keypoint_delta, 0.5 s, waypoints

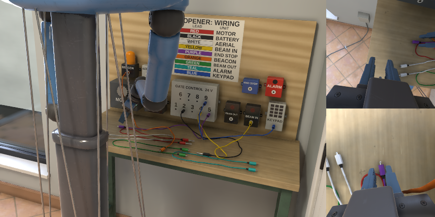R -187 646 1622, -44 89 10, 23 0 97, 24. L -380 514 1584, 14 92 36, 94 0 -35, 26. Base. Camera 699, 1 34 94, 100 -3 0

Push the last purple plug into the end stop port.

R501534502500500498499500498 L500500500
